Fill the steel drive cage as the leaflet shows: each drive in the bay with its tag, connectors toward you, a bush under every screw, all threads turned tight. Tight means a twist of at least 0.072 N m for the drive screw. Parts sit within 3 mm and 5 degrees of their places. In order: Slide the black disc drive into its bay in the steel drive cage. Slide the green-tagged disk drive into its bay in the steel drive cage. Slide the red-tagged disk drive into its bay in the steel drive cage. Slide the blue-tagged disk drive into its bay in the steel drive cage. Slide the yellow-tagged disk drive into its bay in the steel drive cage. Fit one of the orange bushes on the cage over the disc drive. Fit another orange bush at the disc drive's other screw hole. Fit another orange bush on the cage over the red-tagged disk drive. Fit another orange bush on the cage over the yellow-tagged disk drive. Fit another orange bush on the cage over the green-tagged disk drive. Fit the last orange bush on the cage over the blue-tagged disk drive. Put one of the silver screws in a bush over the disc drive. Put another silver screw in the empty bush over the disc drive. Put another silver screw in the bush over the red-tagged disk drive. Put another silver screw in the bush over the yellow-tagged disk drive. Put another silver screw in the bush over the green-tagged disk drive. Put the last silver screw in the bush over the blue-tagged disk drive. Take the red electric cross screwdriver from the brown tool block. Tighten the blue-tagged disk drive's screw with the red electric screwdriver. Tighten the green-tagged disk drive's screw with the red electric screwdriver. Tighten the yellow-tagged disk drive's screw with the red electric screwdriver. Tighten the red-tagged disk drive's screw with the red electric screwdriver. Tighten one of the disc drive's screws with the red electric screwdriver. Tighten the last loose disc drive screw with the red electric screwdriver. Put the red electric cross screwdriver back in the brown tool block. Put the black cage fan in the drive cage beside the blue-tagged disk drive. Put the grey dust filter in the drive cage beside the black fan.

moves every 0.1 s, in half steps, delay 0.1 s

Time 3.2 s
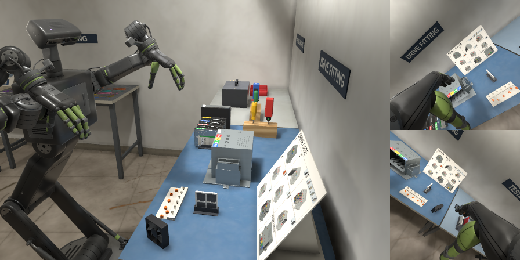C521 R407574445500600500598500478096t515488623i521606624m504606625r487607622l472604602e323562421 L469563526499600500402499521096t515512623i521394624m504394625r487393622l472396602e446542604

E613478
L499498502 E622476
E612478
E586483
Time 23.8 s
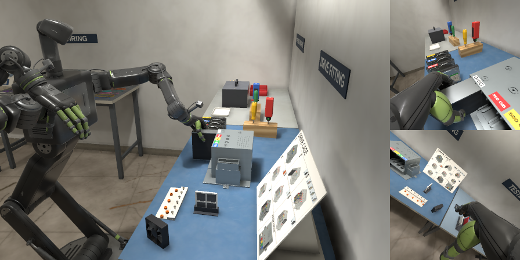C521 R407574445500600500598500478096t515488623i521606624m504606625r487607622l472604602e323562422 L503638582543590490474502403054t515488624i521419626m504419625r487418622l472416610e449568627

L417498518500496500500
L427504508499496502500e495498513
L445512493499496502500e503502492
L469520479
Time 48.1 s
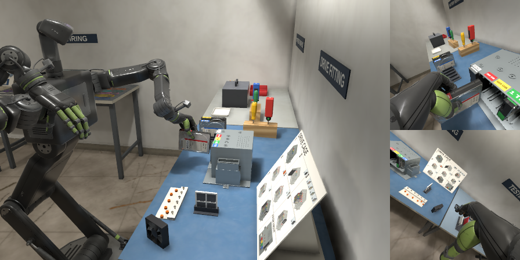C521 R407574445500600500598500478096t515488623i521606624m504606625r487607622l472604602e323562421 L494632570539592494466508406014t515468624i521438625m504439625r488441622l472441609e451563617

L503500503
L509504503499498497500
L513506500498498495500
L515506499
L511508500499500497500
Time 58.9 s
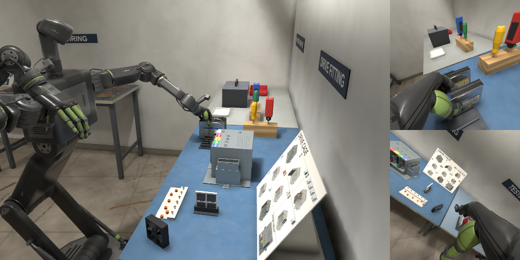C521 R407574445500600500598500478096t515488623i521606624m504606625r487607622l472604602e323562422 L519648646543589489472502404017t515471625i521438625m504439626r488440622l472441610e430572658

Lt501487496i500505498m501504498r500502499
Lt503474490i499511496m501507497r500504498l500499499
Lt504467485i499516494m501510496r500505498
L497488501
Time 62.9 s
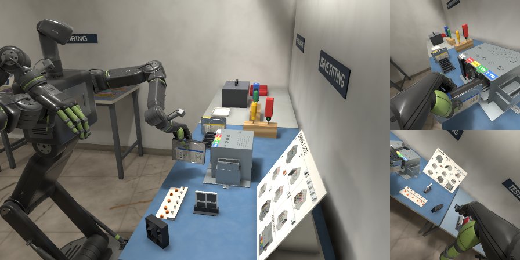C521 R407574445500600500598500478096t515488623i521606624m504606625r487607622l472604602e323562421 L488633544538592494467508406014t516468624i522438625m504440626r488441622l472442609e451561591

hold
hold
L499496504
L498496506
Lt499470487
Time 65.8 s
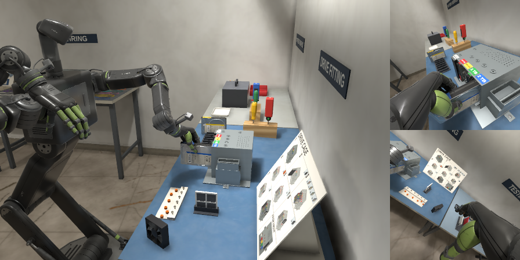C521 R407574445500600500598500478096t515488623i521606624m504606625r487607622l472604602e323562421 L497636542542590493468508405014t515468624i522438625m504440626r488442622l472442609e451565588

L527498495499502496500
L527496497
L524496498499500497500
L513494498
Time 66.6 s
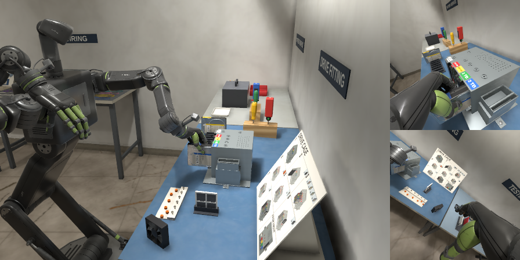C521 R407574445500600500598500478096t515488623i521606624m504606625r487607622l472604602e323562422 L505637541545589493469508405014t515468624i522438625m504440626r488442622l472442609e451567585

Lt500499500i500501500m500501500r500501500
Lt500502500i500498500m500498500r500498500l500498500
Lt500504500i501496500m500496500r500495500l500495500
Lt500508499i500491499m500490499r500488500l500490500
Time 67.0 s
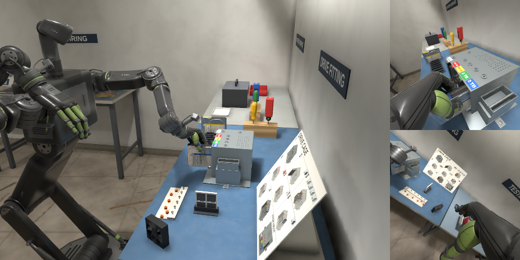C521 R407574445500600500597500478096t515488623i521606624m504606625r487607622l472604602e323562422 L505637541545589493469508405020t515471624i522435625m504437626r488440622l472440609e451567585

Lt500507500i500491500l500490500
Li499496500l500490500
Lt500501500i500501500m500499500
L490500505
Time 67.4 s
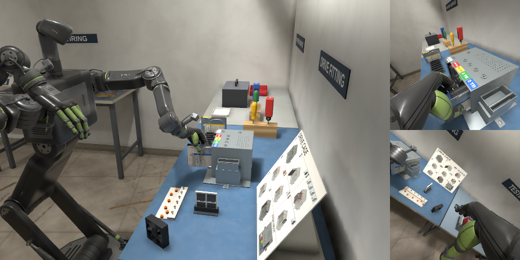C521 R407574445500600500597500478096t515488623i521606624m504606625r487607622l472604602e323562421 L505637540545589493468508405034t515477624i521428625m504429625r488429622l472429609e451567585

L473500510497498501500
L453498513496494501500
L435496517495492502500
L423496520493490502500
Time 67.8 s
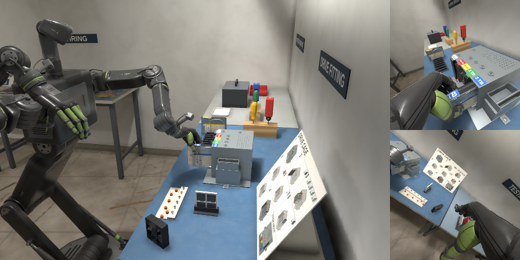C521 R407574445500600500598500478096t515488623i521606624m504606625r487607622l472604602e323562421 L497637542545589492471506405032t515477624i522430625m504430625r488429622l472427609e451566587

L417498520493490502500
L429506509495492502500
L450516487495494502500
L481520474
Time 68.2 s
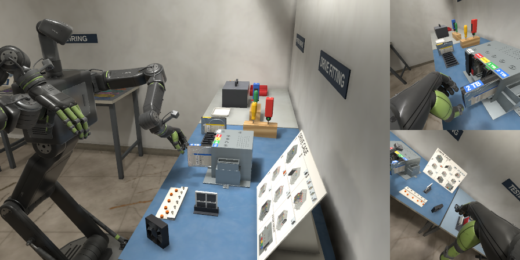C521 R406574445500600500598500478096t515488623i521606624m504606625r487607622l472604602e323562421 L482637545544589491477501403032t515477624i522430625m504430625r488429622l472427609e452565592

L512514477
L535506485
L546500491
L554498491500500500500i500500501
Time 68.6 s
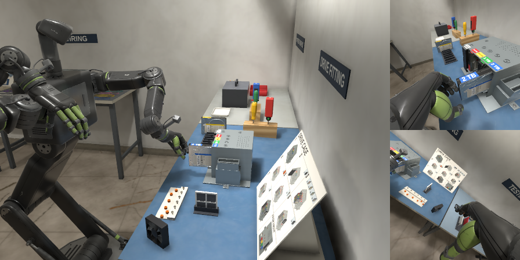C521 R406574445500600500597500478096t515488623i521606624m504606625r487607622l472604602e323562421 L486640539544589491478501402032t515477624i521430625m504430625r488429622l472427609e451568586

L559498489
L557498488
L555498489
L545498492
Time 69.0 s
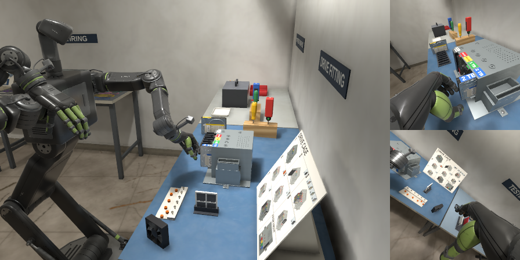C521 R407574445500600500598500478096t515488623i521606624m504606625r487607622l472604602e323562421 L498641537543590491478501402032t515477624i521430626m504430625r488429622l472427609e451570583

L534496495
L525496496
L518498498i500500499
L513498500e499512496
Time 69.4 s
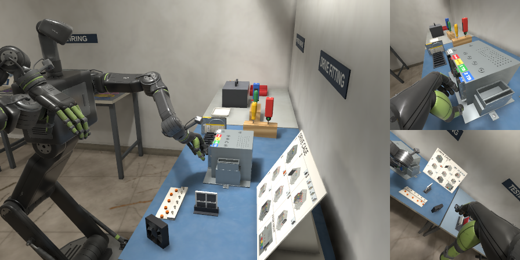C521 R406574445500600500598500478096t515488623i521606624m504606625r487607622l472604602e323562421 L505641535543590491478501402032t515477624i521430626m504430625r488429622l472427609e450572579

hold
hold
Li502500500
Li502500501
L492494504
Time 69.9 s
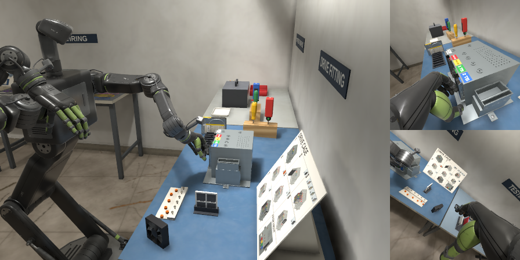C521 R406574445500600500598500478096t515488623i521606624m504606625r487607622l472604602e323562421 L506641535543590491478501402032t515477624i520430625m504430625r488429622l472427609e449573579

L478490507
L466486524t500501500i501499500m500499500r500499500l501499500
L464482547i499499500
L477482572l500499500
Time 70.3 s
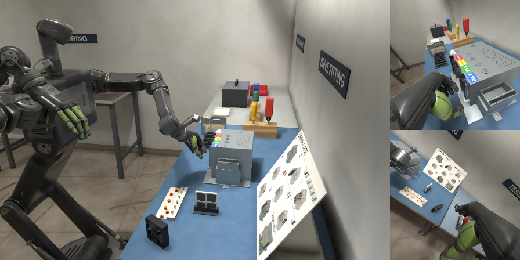C521 R407574445500600500598500478096t515488623i521606624m504606625r487607622l472604602e323562421 L500638540544589491478501402033t515477624i522429626m504429625r488428622l473427609e451569586

L497486594500502500500
L509488601
L512488604
L512488604
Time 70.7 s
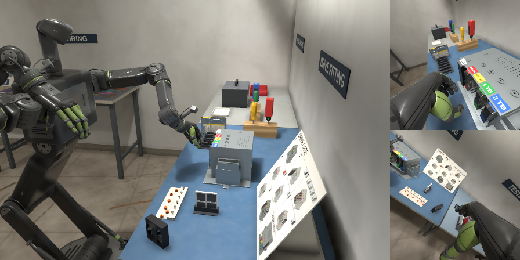C521 R407574445500600500598500478096t515488623i521606624m504606625r487607622l472604602e323562422 L501636558544589490477501403034t515478624i521429626m504429625r488428622l472426609e453565601

L512488604500502500500
L512488604
L512486604
L512488604502502501500
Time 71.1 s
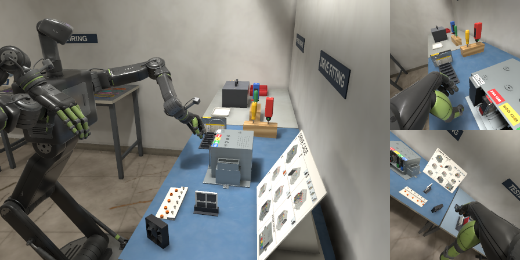C521 R407574445500600500598500478096t515488623i521606624m504606625r487607622l472604602e323562422 L504634580544589490476501403034t515478624i521429626m504429625r488428622l472426609e450562621

L512488604
L512488606
L512488604501500498500
L510488603
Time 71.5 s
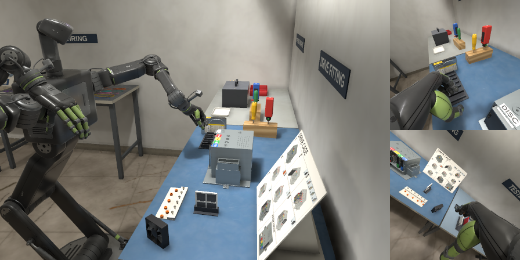C521 R407574445500600500598500478096t515488623i521606624m504606625r487607622l472604602e323562422 L507631603543590490475501403034t515478624i521429626m504429625r488428622l472426609e442560640

L511486601500502500500
L511488601e450516565
L512488606e450518559
L512488604503502499500e453514549
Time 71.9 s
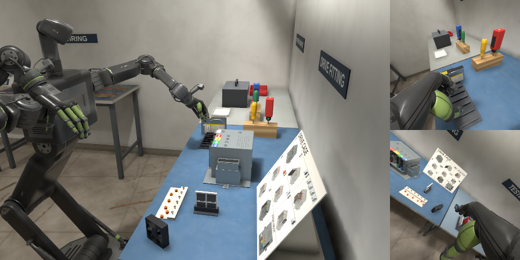C521 R407574445500600500598500478096t515488623i521606624m504606625r487607622l472604602e323562422 L510629625543590489474501404034t515478624i521429626m504429625r488428622l472426609e432562655

L511486601e456508542
L511488601e458508536
L511492601
L510506593500500500500
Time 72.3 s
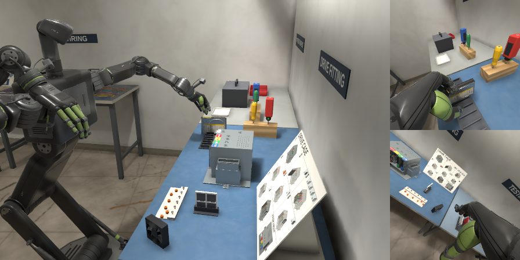C521 R407574445500600499598500478096t515488623i521606624m504606625r487607622l472604602e323562421 L513627651543590489473502404034t515478624i521429626m504429625r488428622l472426609e420565666

L508524579
L506536555
L503536527501502498500
L500524506
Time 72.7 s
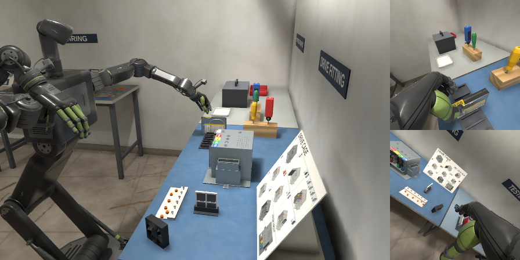C521 R407573445500600499598500478096t515488623i521606624m504606625r487607622l472604602e323562421 L515633663543590489472501404034t515478624i521429626m504429625r488428622l472426609e418568668

L498508499
hold
hold
L498498499
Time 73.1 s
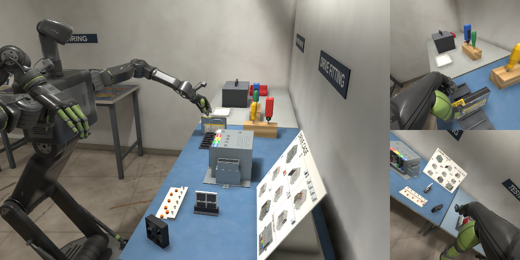C521 R407573445500600499598500478096t515488623i521606624m504606625r487607622l472604602e323562421 L515635663544589489472502404034t515478624i521429626m504429625r488428622l472426609e418569668

hold
hold
L499498497
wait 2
L500498500
hold
L501500498
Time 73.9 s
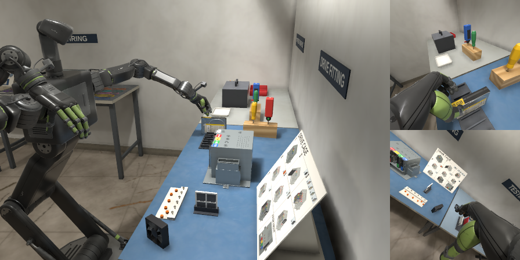C521 R407573445500600499598500478096t515488623i521606624m504606625r487607622l472604602e323562421 L515635663544589489472502404034t515478624i521429626m504429625r488428622l472426609e418569668

L508512494
L519524490
L523536489
L524542493
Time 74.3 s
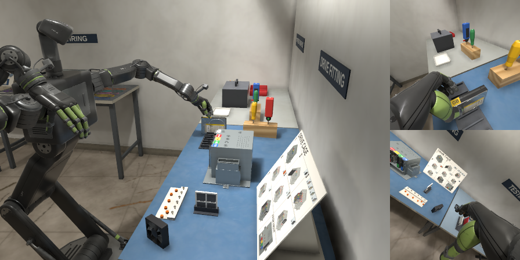C521 R406573445500600499598500478096t515488623i521606624m504606625r487607622l472604602e323562421 L518639662544589489471502404034t515478624i521429626m504429625r488428622l472426609e421569666

L518540496
L514532496
L508516496
L501504498
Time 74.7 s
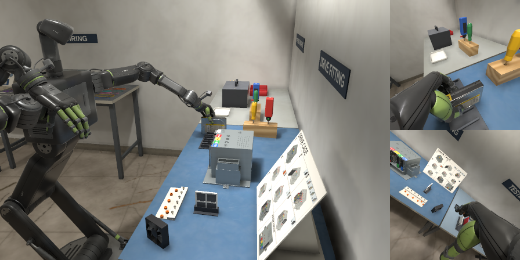C521 R407573445500600499598500478096t515488623i521606624m504606625r487607622l472604602e323562421 L522648661543589489472502404034t515478624i521429626m504429625r488428622l472426609e428573660

hold
Lt500496501i500506500m500505500r500506500l500505500
hold
Lt500496500i500506500m500505500r500506500l500505500
Lt500495500i500506500m500505500r500506500l500505500
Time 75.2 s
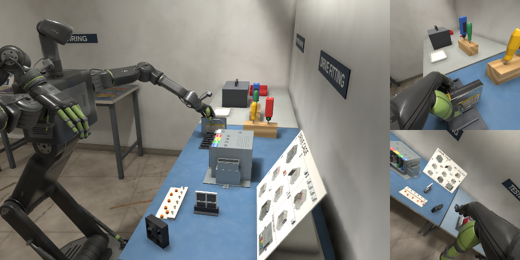C521 R407573445500600499598500478096t515488623i521606624m504606625r487607622l472604602e323562421 L522648660544589489472502404028t515475625i521433626m504432625r488432622l472430609e428573660

Lt500495500i500506500m500505500r500506500l500505500
Lt500495500i500506500m500505500r500506500l500505500
Lt500498500i500501500m500505500r500506500l500505500
Lt500500499i500501499m500505500r500506500l500505500
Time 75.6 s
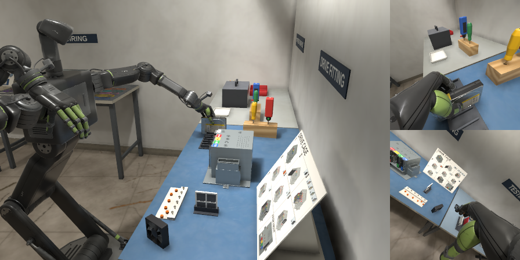C521 R407573445500600499598500478096t515488623i521606624m504606625r487607622l472604602e323562421 L522648661544589489472502404018t515471625i521438626m504438625r488439622l472436609e428573660

Lt500497499i500505499m500501500r500501499l501507500
Lt501483495i500511497m500502498r500503499
Lt503470490i499516495m500505497r500504498
Lt504463484i499519492m500508496
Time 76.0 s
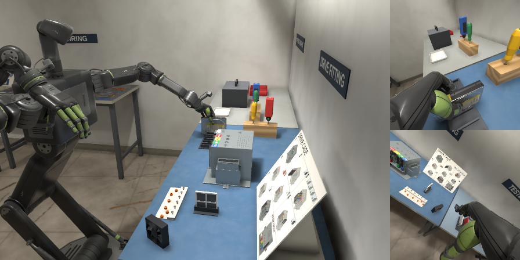C521 R407573445500600499598500478096t515488623i521606624m504606625r487607622l472604602e323562421 L522648661544589489472502404016t515471624i521440626m504440625r487442622l473443609e428573660

L498494499t503465485i499520492r501505498l500502499
L498480499i499521491
L499464502
L500456500l500501500
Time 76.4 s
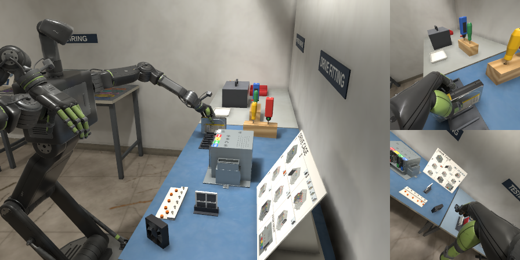C521 R407574445500600499597500478096t515488623i521606624m504606625r487607622l472604602e323562421 L522647661543589489472502404014t516470625i524440626m503441625r487442622l473444609e427572661

L498456499
L496472499
hold
L498494499
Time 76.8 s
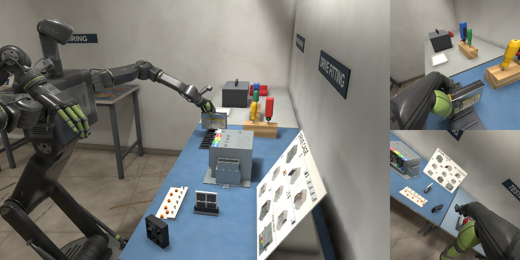C521 R407573445500600499598500478096t515488623i521606624m504606625r487607622l472604602e323562421 L522640661543589489472502404014t516470625i525441626m504441625r488442622l473444609e426570662

hold
hold
Li495521491m501507497l501502499
hold
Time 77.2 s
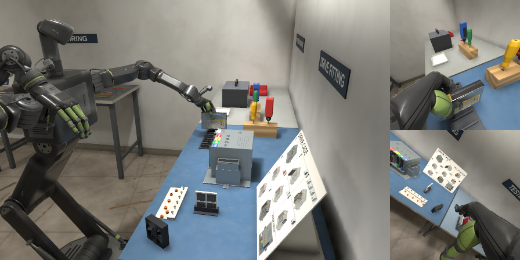C521 R407573445500600499598500478096t515488623i521606624m504606625r487607622l472604602e323562421 L522640661543589489472502404014t516470625i525441626m504441625r488442622l473444609e426570662

L496492499
hold
Ll500499500
hold
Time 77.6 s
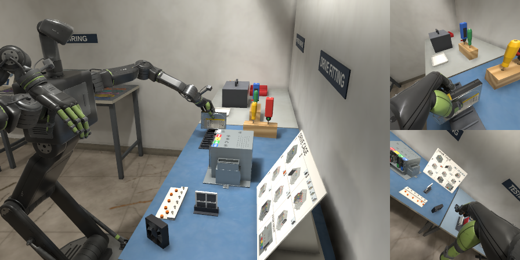C521 R407573445500600499597500478096t515488623i521606624m504606625r487607622l472604602e323562421 L522640661543589489472502404014t516469624i520440626m504441625r488443622l473444608e425570662

hold
L486488486
L472482471502500501500
L457472453502502501500
L447468439
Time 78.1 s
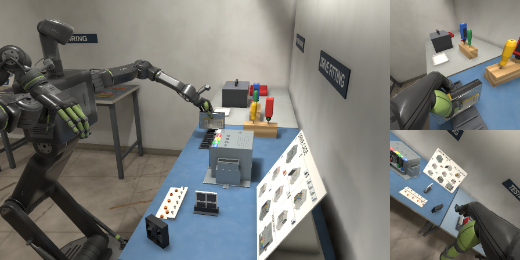C521 R407573445500600499598500478096t515488623i521606624m504606625r487607622l472604602e323562421 L517637655543590489471503404014t516469624i520440626m504441625r488443622l473444608e423569664

L438462428
L434462422501502503500t501466485l499499500
L434464415
L439468413501502503500
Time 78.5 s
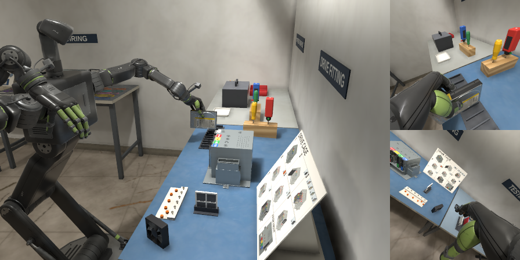C521 R407573445500600499597500478096t515488623i521606624m504606625r487607622l472604602e323562421 L503630638542590490470503405014t516469624i520440626m504441625r488443622l473443608e420567667

L450476406e527482478
L461484399501502503500e546480461
L472492393e560480443
L481500392501502503500
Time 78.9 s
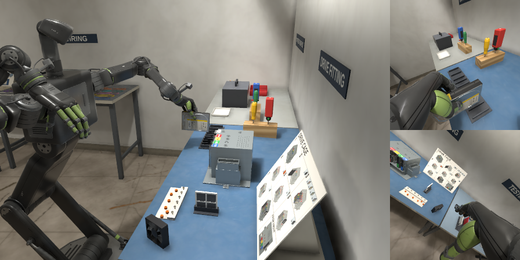C521 R407573445500600499598500478096t515488623i521606624m504606625r487607622l472604602e323562421 L495627620541591490469504405014t516469624i520440626m504441625r488443622l472443608e425565662

L485504391
L485504391501502503500
L485504391501502503500
L485502391501502503500
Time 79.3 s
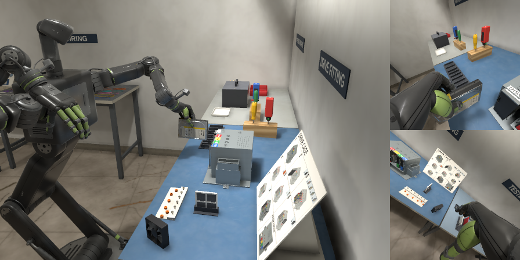C521 R407574445500600499597500478096t515488623i521606624m504606625r487607622l472604602e323562421 L492628593540591491468505405014t516469624i520440626m504441625r488443622l472443608e442563641

L486502394
L488502394502502501500
L489504405501502503500e528504408
L492504419499502502500t500466485i500523490e518490413
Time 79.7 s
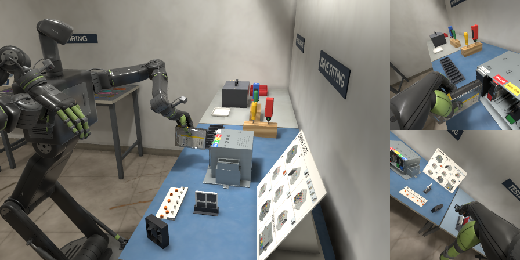C521 R407574445500600500597500478096t515488623i521606624m504606625r487607622l472604602e323562422 L490630572539592492467506406014t516469624i520440626m504441625r488443622l472443608e449564624

L506506447e509486438
L518506472e504494463
L515502493e502498484
hold
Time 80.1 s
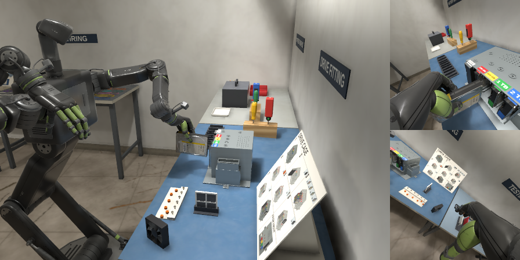C521 R407574445500600500597500478096t515488623i521606624m504606625r487607622l472604602e323562422 L492632561538592492466506406014t515469624i521440626m504441625r488442622l472443608e452563610

hold
hold
hold
hold
